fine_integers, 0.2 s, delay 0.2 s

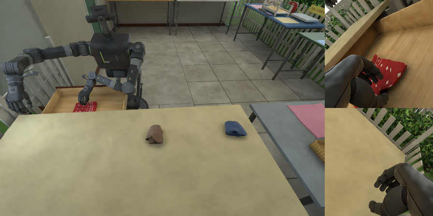R 675 -330 266, 8 2 -100, 97 21 8, 30, tips 15 25 125, 21 69 126, 4 69 125, -12 70 122, -28 72 109. L 377 -205 35, 23 -11 -97, -87 43 -26, 30, tips 15 -24 124, 21 -70 125, 4 -70 125, -12 -70 122, -28 -72 109. Base. Camera 1242 434 902, -69 -1 -72, -3 100 2
67514,-32951,26645,19354,24045,1024,2959,1541,2460,12472,2127,6920,12568,401,6918,12544,-1239,6974,12154,-2760,7197,10894,37692,-20536,3513,-15776,25300,-3303,3041,1497,-2431,12412,2121,-6964,12545,406,-6980,12546,-1241,-6988,12188,-2799,-7175,10939,0,0,0

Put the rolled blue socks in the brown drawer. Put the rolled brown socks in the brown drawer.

67509,-32953,26634,19355,24046,1039,2986,1551,2384,12432,2055,6867,12655,404,6892,12540,-1237,6976,12150,-2804,7192,10941,36883,-20695,7905,-15877,25479,-2912,3045,1490,-2422,12413,2118,-6970,12543,409,-6921,12472,-1239,-7007,12193,-2792,-7189,10938,-2,17,2
